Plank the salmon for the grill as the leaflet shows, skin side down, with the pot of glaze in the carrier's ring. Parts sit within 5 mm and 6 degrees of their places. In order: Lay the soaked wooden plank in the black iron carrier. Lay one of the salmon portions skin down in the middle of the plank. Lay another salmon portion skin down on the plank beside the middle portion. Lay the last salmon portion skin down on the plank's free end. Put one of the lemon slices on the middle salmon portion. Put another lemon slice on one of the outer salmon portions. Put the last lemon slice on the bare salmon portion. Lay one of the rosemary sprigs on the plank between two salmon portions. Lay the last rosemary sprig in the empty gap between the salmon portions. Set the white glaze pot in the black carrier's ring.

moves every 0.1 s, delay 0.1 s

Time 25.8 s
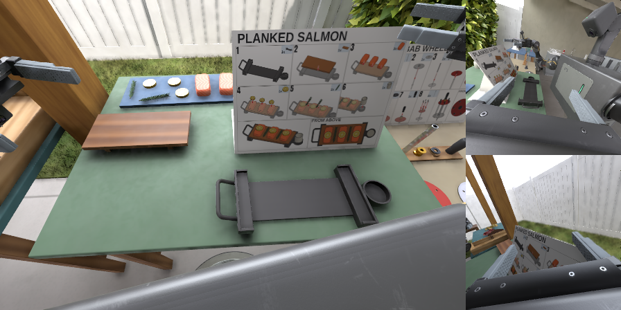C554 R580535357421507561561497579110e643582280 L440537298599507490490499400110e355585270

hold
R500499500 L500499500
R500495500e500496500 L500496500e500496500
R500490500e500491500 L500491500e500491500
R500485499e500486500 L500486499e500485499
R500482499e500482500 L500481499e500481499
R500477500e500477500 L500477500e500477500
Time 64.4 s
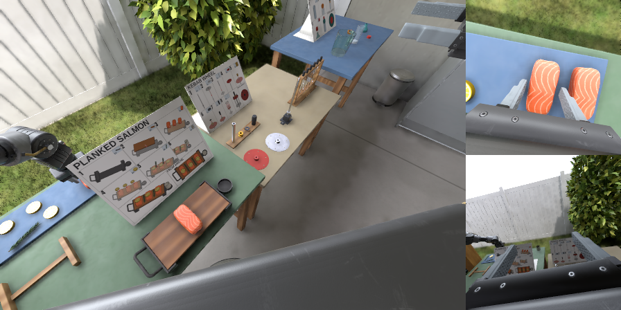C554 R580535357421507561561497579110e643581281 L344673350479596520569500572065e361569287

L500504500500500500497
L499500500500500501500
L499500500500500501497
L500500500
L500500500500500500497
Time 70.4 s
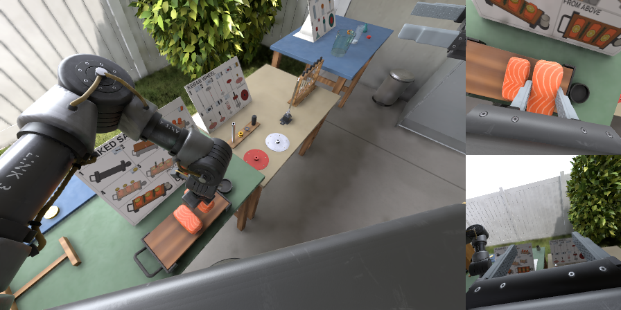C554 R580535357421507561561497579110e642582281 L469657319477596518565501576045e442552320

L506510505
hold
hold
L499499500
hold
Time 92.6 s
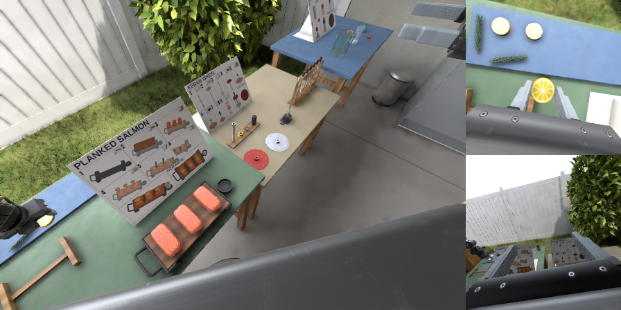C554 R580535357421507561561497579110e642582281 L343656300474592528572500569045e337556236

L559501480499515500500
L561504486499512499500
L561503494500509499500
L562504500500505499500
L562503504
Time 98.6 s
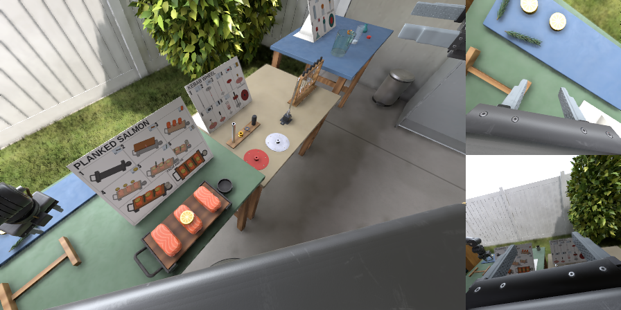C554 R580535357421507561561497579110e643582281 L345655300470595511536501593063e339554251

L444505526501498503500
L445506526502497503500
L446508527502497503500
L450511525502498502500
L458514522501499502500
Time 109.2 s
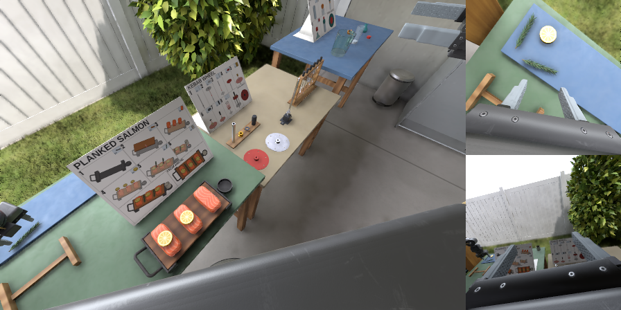C554 R580535357421507561561497579110e643582281 L323657292467594508531502595063e337555238

L443506514502500502500
L449509514e504507522
L457512512502500501500e505509524
L470514510
L482515507
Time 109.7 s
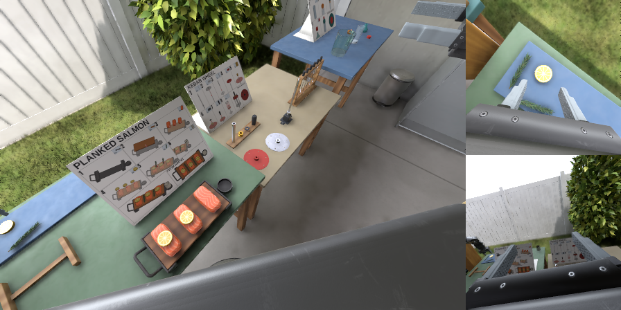C554 R580534357421507561561497579110e643581281 L297660298465593511530501595063e338557245

L493510505
hold
L501501501
hold
hold
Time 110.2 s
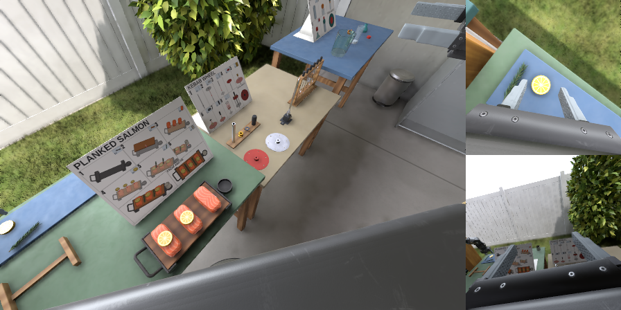C554 R580535357421507561561497579110e643582281 L292665300465593511531500595063e340561250

hold
L500507500500500500497
L499515499
L497521499
L497522500500500501497
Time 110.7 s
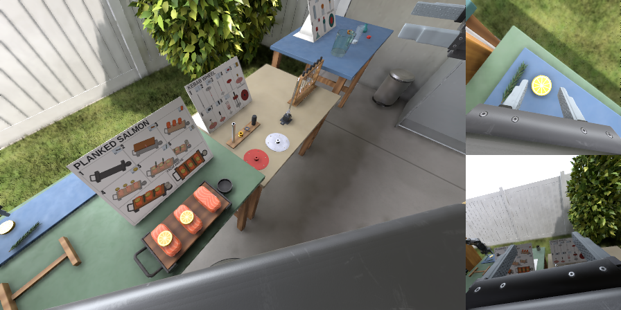C554 R580535357421507561561497579110e642582281 L291668300465593511530500595060e340563251

L497520501
L498516501500500500497
L498509501
L499503499500500500497
hold
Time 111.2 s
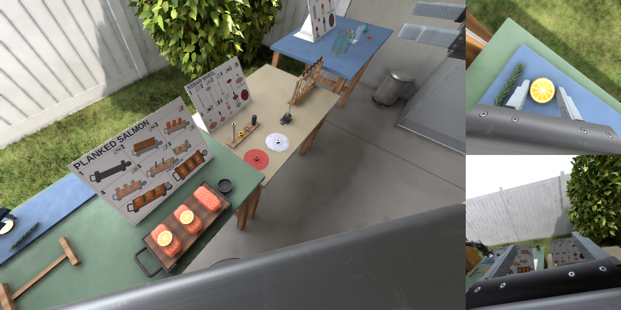C554 R580535357421507561561497579110e643582281 L290676300464593511530500595051e343569255

L500500500500500500497
L500500500
L500500500500500500497
hold
L500499500
L500492500
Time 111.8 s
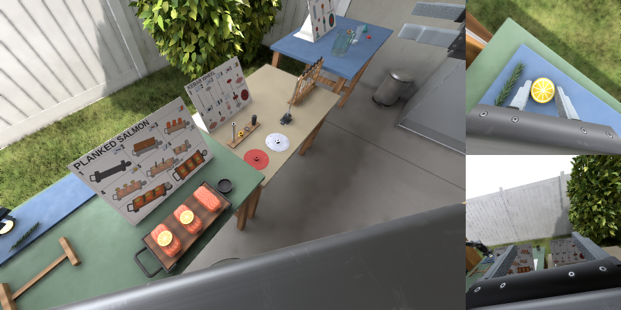C554 R580535357421507561561497579110e643582281 L290676300464593511530500595047e343570255

L500485500500500500497
L500481500
L500482499
L500488500
L500495500
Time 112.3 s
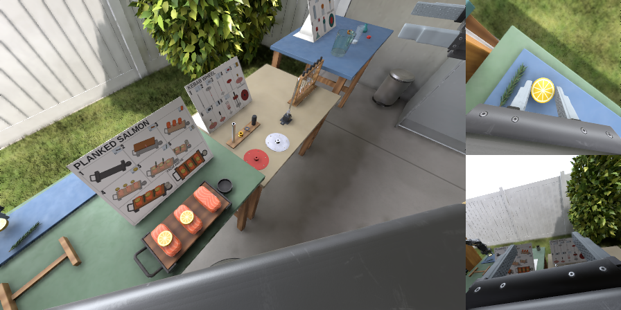C554 R580535357421507561561497579110e642582281 L290669300464593511531500595045e341564252

hold
hold
L504491499500501500500
L510483497500502500500
L523478493500505500500
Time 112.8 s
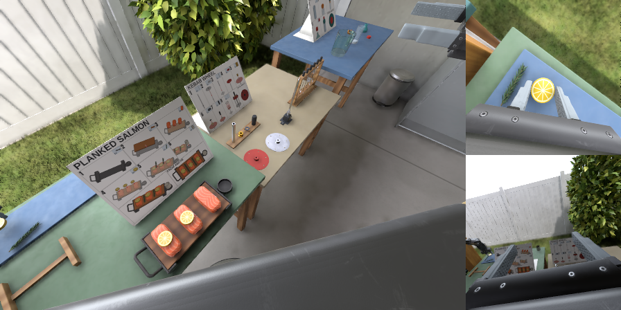C554 R580535357421507561561497579110e643582281 L292666299464593512532500595045e340562249

L536481488500509500500
L549486486500512500500
L556491485500513500500e495489466
L559495486500513500500e497492472
L560498486500514499500e499495478
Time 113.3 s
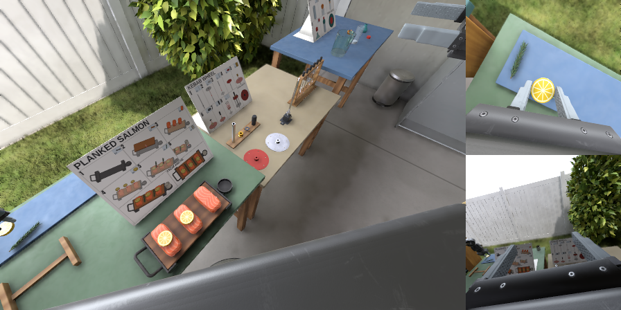C554 R580535357421507561561497579110e643582281 L314659293466592518548500588045e336555233

L561500488500514499500
L562500490500515499500
L562500491500514499500
L562500493500514499500
L562499496500514500500
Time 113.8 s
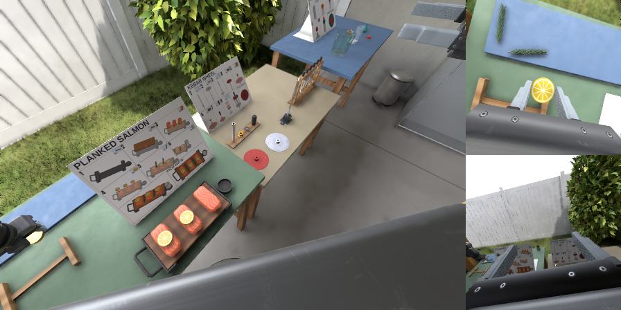C554 R580535357421507561561497579110e643582281 L344659288472593526567500574045e336555228

L562499498500513500500
L562498501500512500500
L562498504499511499500
L561497507499510499500
L561497509500509500500
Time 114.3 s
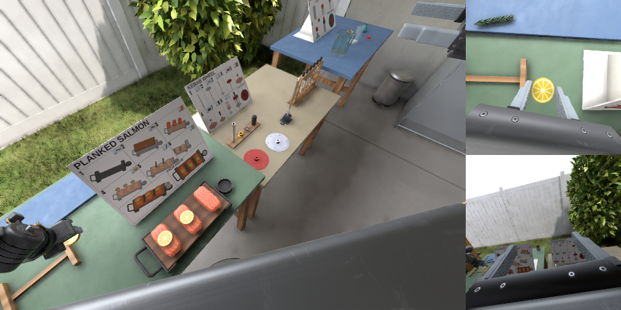C554 R580535357421507561561497579110e643582281 L371658288477593530580500560045e337558239

L561497511500507500500
L559496512500506500500e551503608
L558495515499505500500e572496614
L557494516499504501500e591494610
L558494518e605490597
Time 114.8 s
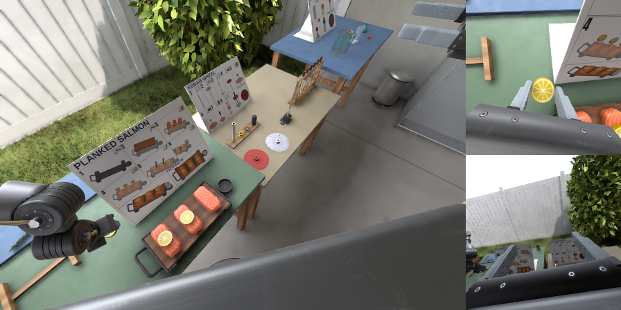C554 R580535357421507561561497579110e643582281 L400656293482593532586499551045e357562283

L558494519500501501500e613481579
L558494520e610474559
L557495520e598472539
L557495520e579478522
L557495521e563483512
